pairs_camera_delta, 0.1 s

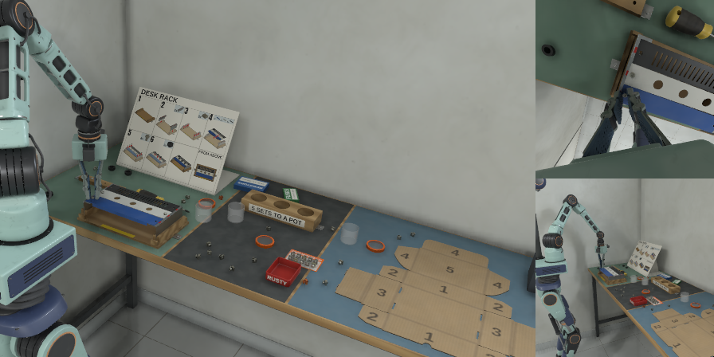R -537 41 1741, -9 89 45, 98 0 20, 12. Base. Camera 962, 9 -89 -45

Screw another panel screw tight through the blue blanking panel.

position x=+0 y=-1 z=-1 rotation rx=+1.6 ry=-17.9 rz=-9.2 grip=+12 | base forward=+0 left=+0 turn_left=+0.0
